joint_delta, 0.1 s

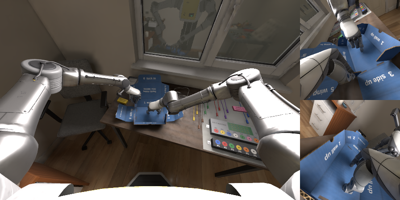R joints 74 38 -112 97 53 -10 8, 590 -26 18, 16 1 -99, 3 100 1, 41, tips 12 10 134, 15 88 135, 7 47 76, -11 44 68. L joints 78 43 -99 85 112 -33 -42, 661 116 71, -1 10 -100, -12 99 10, 0, tips 17 -40 134, 18 -53 135, 7 -47 78, -11 -43 69. Torso joints 766. Base. Head 0 49. Camera 132 0 703, 66 0 -75, 0 -100 0

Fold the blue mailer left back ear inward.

R494495492488505513494485t500506500i502496500m500500498r500500498 L506501487510484515515500t504465485i505527486m500500498r500500497 B500500500 E500500
